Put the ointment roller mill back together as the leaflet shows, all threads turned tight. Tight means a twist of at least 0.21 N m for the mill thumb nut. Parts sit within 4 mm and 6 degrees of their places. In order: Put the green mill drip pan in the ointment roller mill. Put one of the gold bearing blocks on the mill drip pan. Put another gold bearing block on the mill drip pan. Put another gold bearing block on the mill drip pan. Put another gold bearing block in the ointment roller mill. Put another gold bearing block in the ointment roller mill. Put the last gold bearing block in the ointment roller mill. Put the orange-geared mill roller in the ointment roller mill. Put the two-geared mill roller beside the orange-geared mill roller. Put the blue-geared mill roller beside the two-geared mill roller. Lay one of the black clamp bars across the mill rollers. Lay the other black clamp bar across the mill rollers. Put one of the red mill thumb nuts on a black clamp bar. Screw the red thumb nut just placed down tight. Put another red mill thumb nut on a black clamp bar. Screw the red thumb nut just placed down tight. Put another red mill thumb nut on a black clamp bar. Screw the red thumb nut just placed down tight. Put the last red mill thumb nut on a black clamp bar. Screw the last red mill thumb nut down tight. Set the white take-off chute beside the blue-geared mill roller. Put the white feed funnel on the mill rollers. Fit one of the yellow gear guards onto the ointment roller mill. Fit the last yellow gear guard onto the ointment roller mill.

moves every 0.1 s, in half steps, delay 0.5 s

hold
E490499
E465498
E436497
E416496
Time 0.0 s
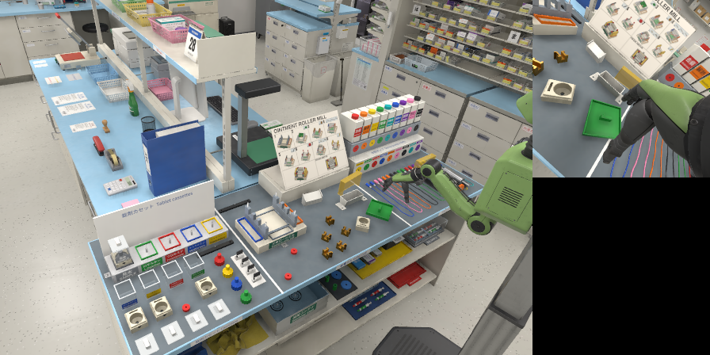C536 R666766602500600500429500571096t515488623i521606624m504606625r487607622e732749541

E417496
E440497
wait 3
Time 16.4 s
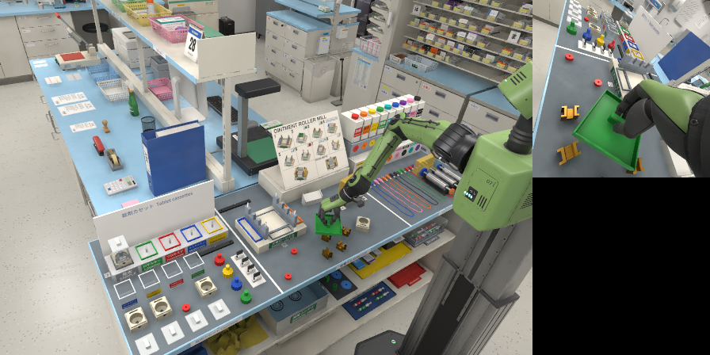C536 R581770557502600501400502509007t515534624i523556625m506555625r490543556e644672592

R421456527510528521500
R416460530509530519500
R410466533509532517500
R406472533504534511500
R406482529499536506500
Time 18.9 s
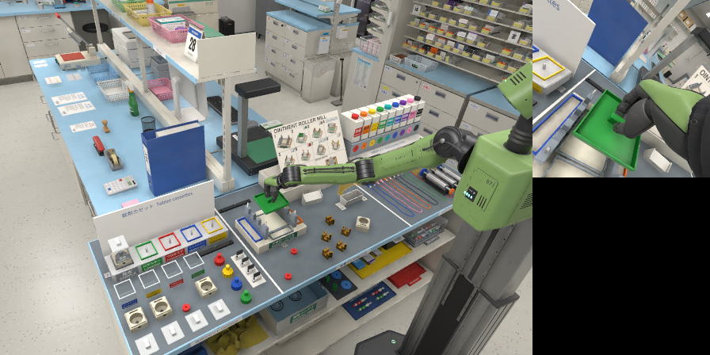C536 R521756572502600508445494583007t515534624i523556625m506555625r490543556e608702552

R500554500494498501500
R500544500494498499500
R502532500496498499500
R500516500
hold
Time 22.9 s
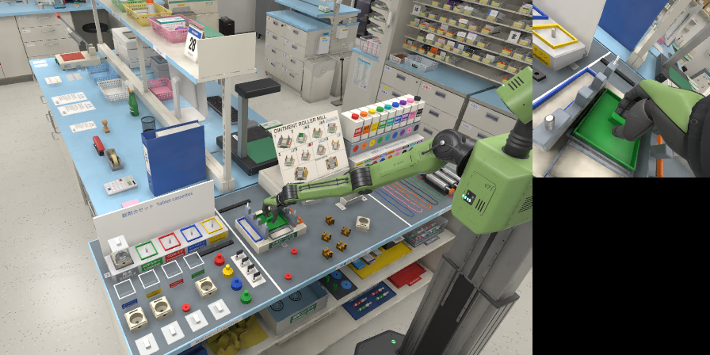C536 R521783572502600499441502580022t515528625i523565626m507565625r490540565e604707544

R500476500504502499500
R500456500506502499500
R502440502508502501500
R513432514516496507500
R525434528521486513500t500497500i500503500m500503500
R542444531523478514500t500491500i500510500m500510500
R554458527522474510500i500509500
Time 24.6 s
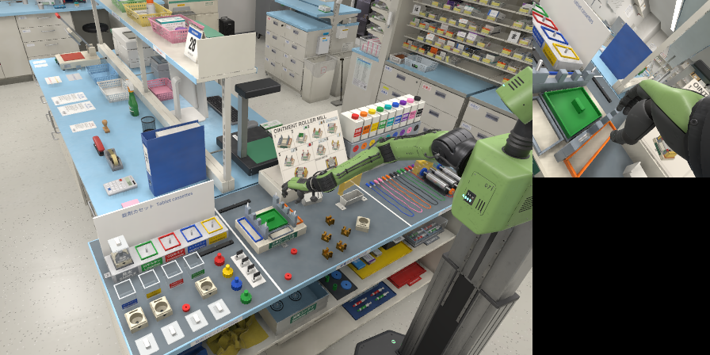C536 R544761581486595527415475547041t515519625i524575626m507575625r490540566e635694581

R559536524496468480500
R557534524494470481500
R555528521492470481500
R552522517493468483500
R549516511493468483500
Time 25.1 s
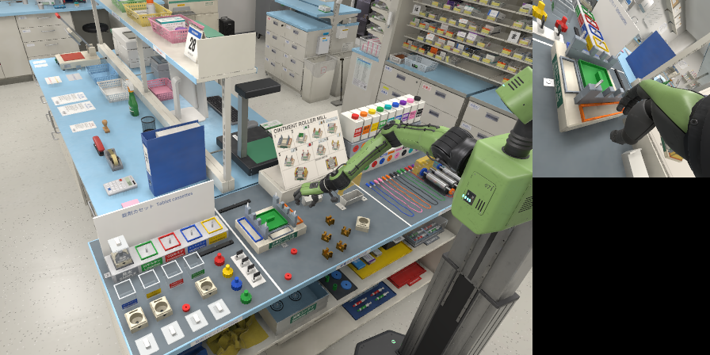C536 R561771584493597523402488519041t515519625i524575626m507575625r490540566e640680590

R550514505493468483500
R548510495491468485500
R546506485492468487500
R544500484494470487500
R541498482496474487500
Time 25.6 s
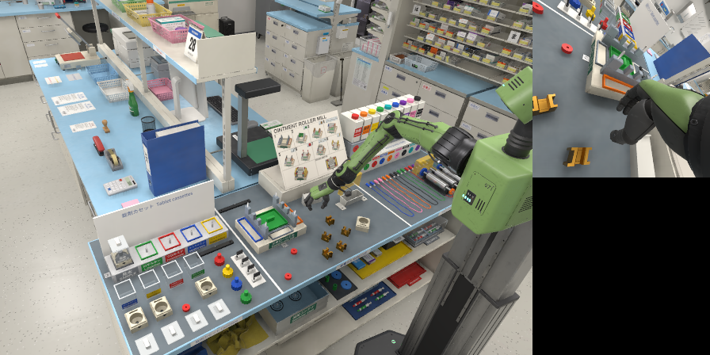C536 R577779589504599516401506487041t515519625i524575626m507575625r490540566e641671593

R532500484498480488500
R522500486499486492500
R512500490499492496500
hold
R502498500
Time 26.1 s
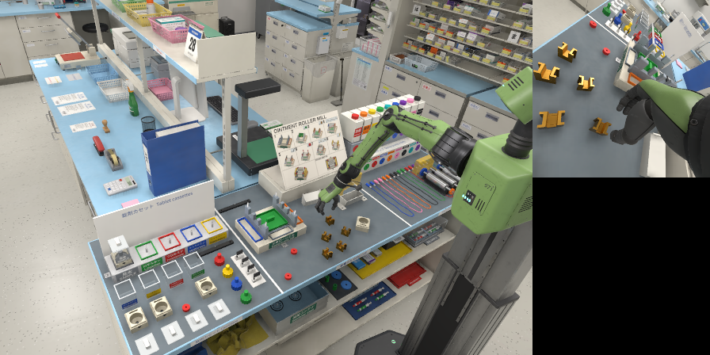C536 R588781587511599513409515461041t515519625i524575626m507575625r490540566e639667594

hold
R500498500
hold
hold
hold
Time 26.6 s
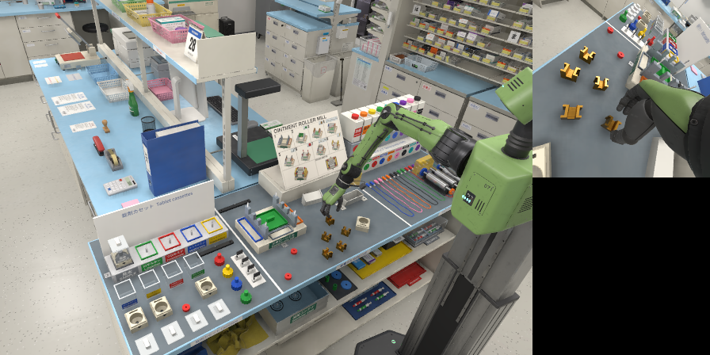C536 R592781584515598513414519453041t515519625i524575626m507575625r490540566e637664594

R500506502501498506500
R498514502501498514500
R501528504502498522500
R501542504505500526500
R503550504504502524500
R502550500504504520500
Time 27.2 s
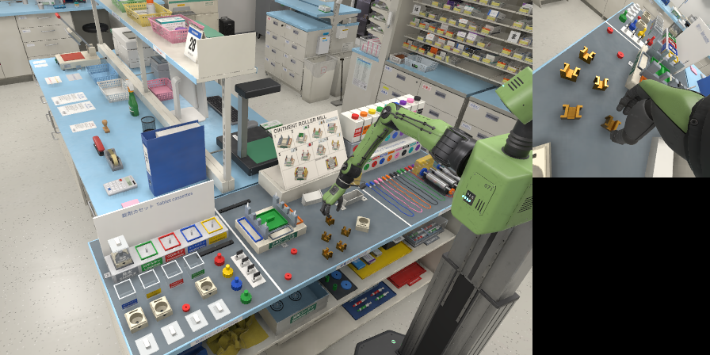C536 R592781585514598513414519453041t515519625i524575626m507575625r490540566e638665594

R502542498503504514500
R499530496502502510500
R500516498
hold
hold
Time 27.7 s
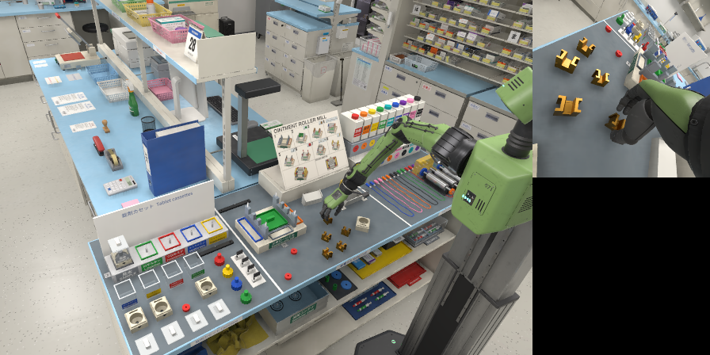C536 R592789586497599516412505453041t515519625i524575626m507575625r490540566e652679592

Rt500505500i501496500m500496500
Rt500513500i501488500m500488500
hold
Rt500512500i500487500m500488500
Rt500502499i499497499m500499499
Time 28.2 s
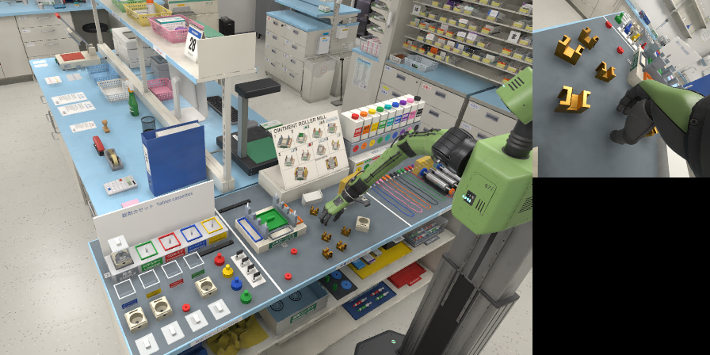C536 R591796585489598517411498454041t515519625i523574625m507575625r490540566e658689587

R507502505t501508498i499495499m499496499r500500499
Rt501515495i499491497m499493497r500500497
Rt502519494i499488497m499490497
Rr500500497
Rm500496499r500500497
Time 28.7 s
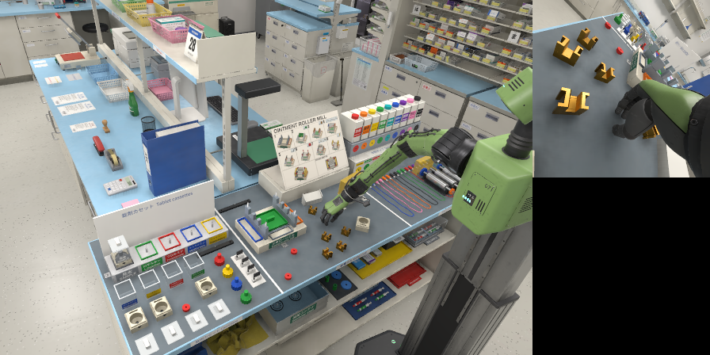C536 R591796585489598516411498454015t515533625i524564626m507562625r490540566e658690587

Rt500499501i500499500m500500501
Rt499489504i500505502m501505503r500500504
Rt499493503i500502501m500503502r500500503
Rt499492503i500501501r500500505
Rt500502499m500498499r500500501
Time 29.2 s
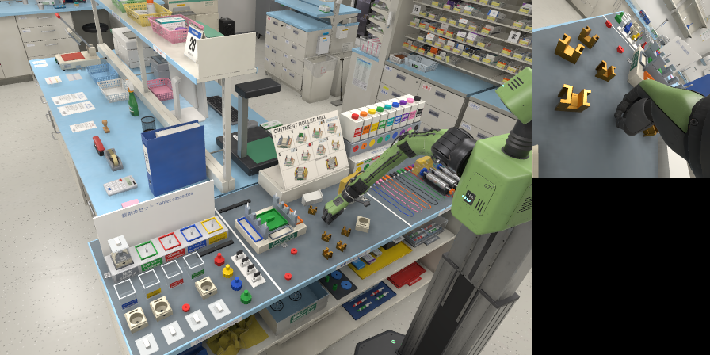C536 R592796585490598517411499455000t516547620i523556623m506554622r490540562e658689587

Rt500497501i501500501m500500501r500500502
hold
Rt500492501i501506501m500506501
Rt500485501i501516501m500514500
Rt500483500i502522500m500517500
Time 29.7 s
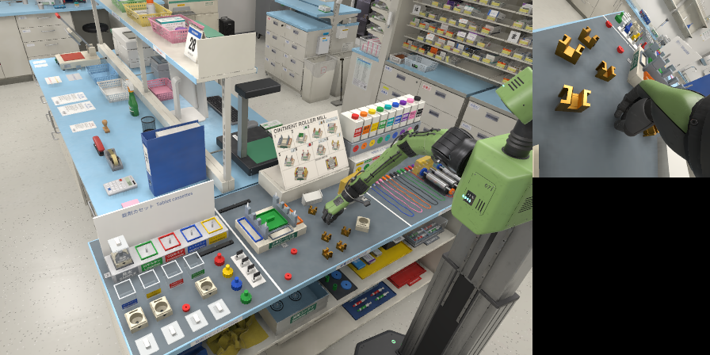C536 R592796585490598517411499455004t515538624i523557625m506557625r490540565e658689587

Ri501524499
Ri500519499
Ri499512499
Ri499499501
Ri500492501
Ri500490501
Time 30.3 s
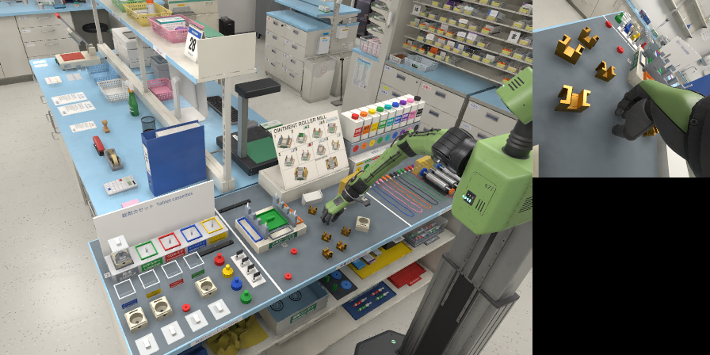C536 R592796585490598517411499454027t515526625i524567625m506569625r490540566e658689587

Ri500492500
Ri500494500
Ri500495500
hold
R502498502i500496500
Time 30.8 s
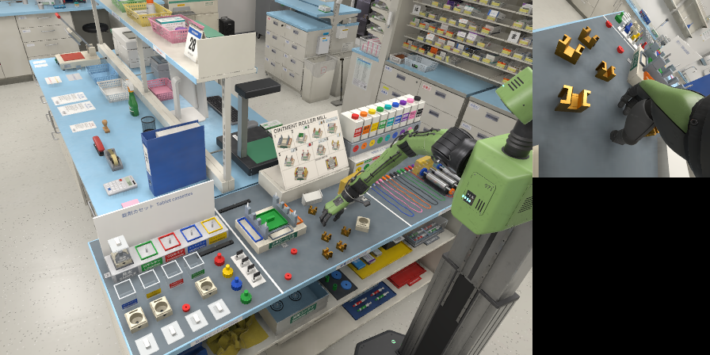C536 R592796585490598517411499454044t515519624i524581625m506575626r490540566e658689587

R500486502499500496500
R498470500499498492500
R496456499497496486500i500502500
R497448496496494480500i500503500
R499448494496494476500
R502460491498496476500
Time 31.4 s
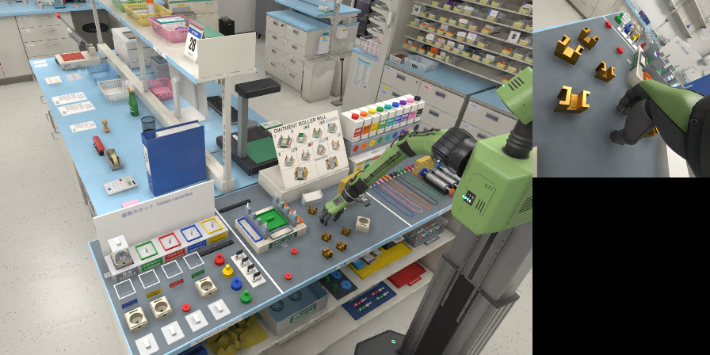C536 R591796585490598517411499455041t515519624i524573625m506575626r490540566e658689587

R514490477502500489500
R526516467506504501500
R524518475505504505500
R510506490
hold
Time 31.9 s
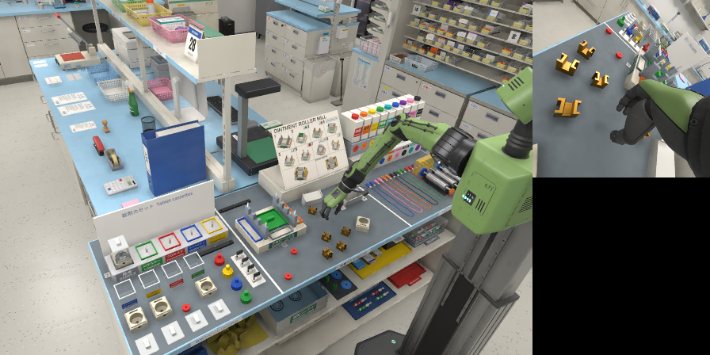C536 R591784585505599514414511451041t515519624i524574625m506575626r490540566e643669594

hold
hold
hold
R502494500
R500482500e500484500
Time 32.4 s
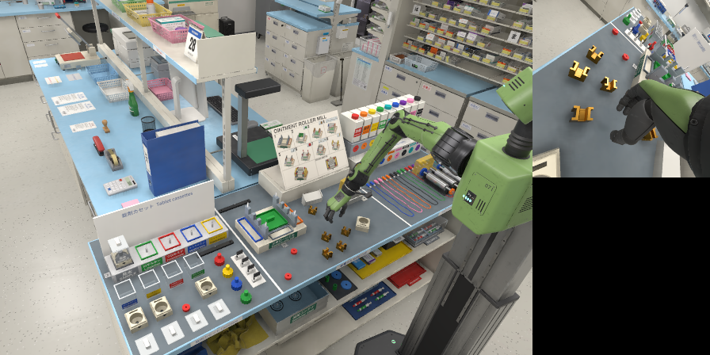C536 R596785580506598517413513453041t515519624i524575625m506575626r490540566e647671594

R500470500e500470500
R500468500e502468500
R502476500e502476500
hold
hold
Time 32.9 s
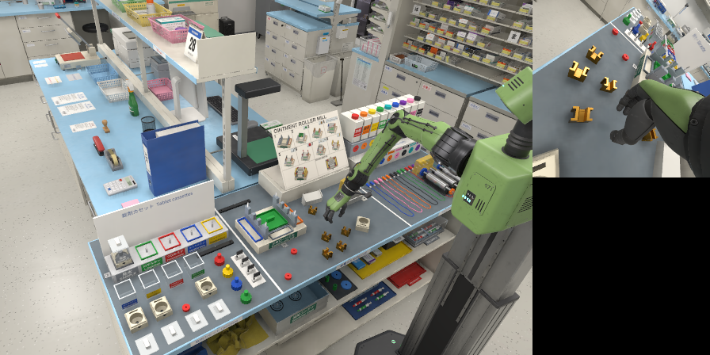C536 R595785580506598517413514453041t515519624i524575625m506575626r490540566e647671594

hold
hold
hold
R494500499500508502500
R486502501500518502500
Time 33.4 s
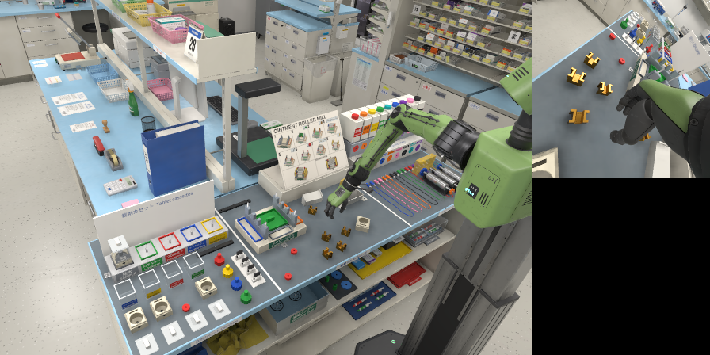C536 R595779580506598517413514453041t515519624i524575625m506575626r490540566e647665594

R478502502499528504500
R472502501499534506500
R470502501499536508500
R468502502499536508500
R470500503499536508500
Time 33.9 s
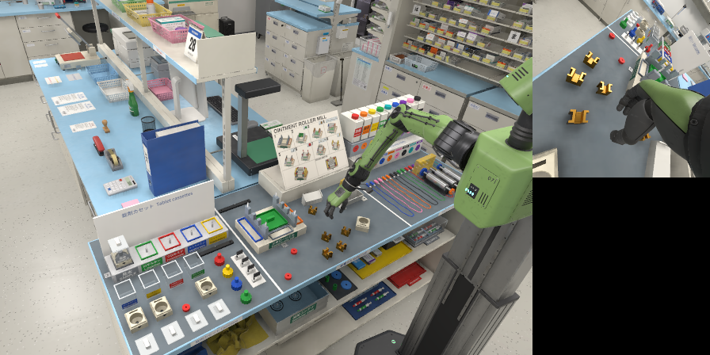C536 R594779580506598517411513456041t515519624i524575625m506575626r490540566e647666594

R470500505499536508500
R470500505497538509500
R470500505497538509500
R472498505499536508500
R475498507499536508500
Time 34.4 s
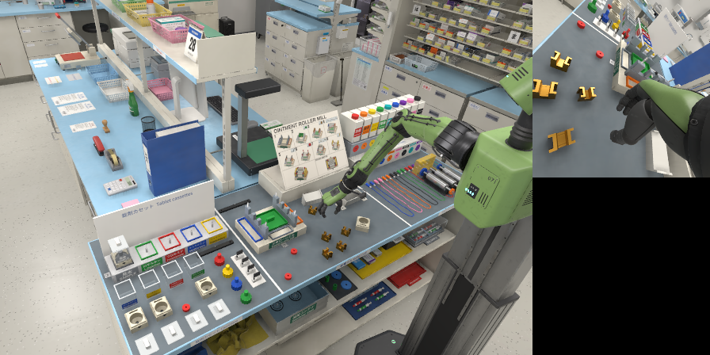C536 R587780581505599514401507486041t515519624i524575625m506575626r490540566e650672592

R475498507498536509500
R475498509498536509500
R477498508497536509500
R479498508497536509500
R479496508497536509500
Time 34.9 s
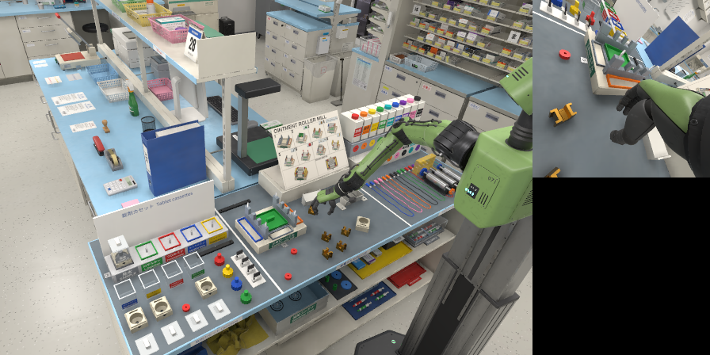C536 R580780582502599511401501516041t515519624i524575625m506575626r490540566e651678590

R479496508498536509500
R481496508498536509500
R483496507498536509500
R483496507499536508500
R485496507499536508500
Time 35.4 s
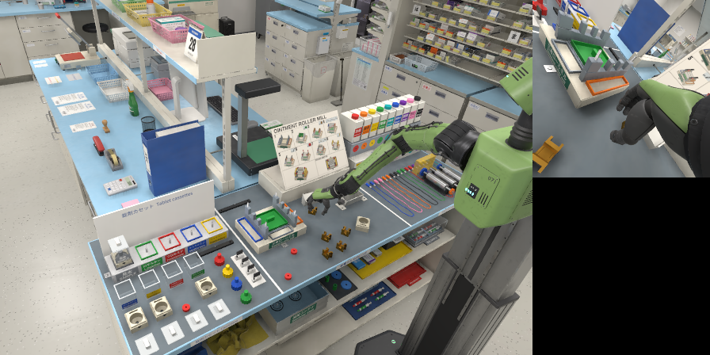C536 R574779584498600508413494548041t515519624i524575625m506575626r490540566e651685586

R487496506497536509500
R487496506498536509500
R487496506499536508500
R489496506499536508500
R489496506499536508500
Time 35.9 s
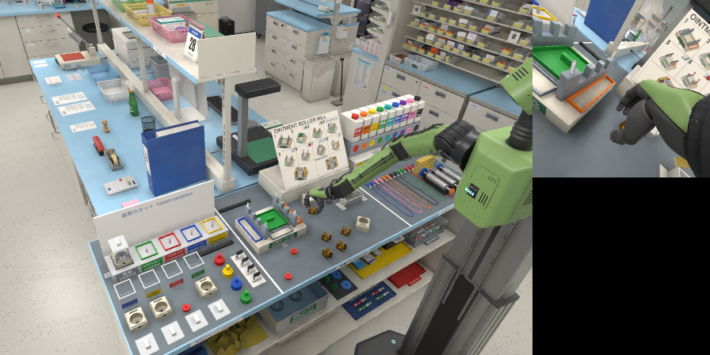C536 R569779586493599508434489574041t515519624i524575625m506575626r490540566e649692581

R489496506499536508500
R489498504499536508500
R487496504499536506500
R487496504499536506500
R488496502499536506500
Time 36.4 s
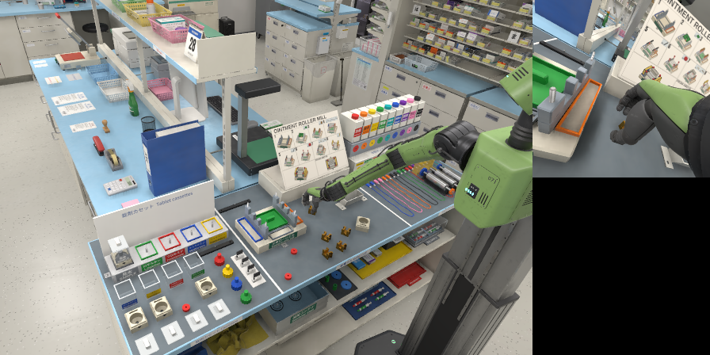C536 R565778588488599509463487592041t515519624i524575625m506575626r490540566e645698575

R488496502499538506500
R488494500499536506500
R490494500499530506500
R492496499499524504500
R496498499500514502500
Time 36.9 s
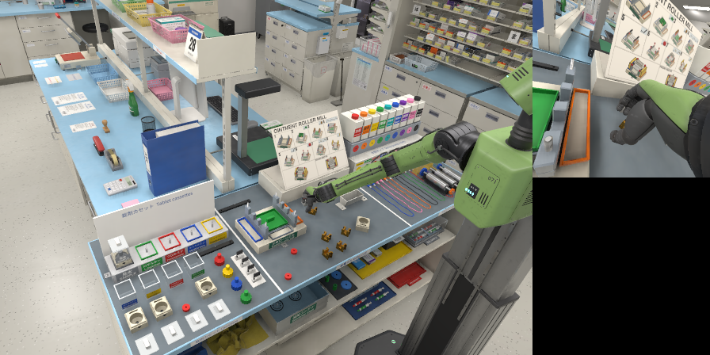C536 R562777589485598513500487599041t515519624i524575625m506575626r490540566e636704567

hold
hold
R502500500500500500500
hold
R500500500
